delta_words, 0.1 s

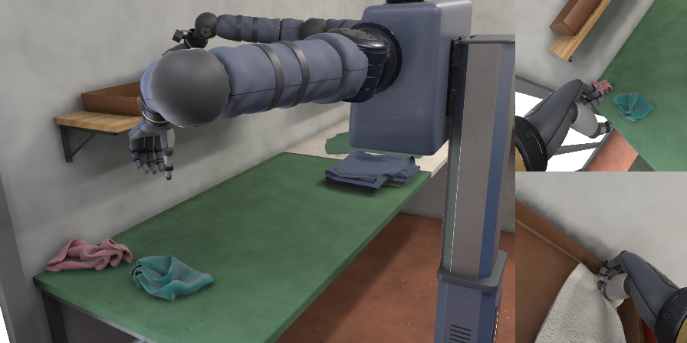R -277 210 1539, -19 97 13, -80 -24 55, 0, tips 12 46 121, 23 59 126, 4 62 127, -13 52 122, -28 53 110. L -216 315 976, 0 100 0, 51 0 -86, 41, tips 15 -19 124, 21 -75 125, 4 -75 125, -13 -75 122, -28 -78 109. Base. Camera 647, -2 32 95, 100 5 0

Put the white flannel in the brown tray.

R left 2 down 2 away 2 tipleft 1t509533480i497474488m501482491r501494497 L right 0t500500500i500500500m500500500r500500500l500500500 B500500500
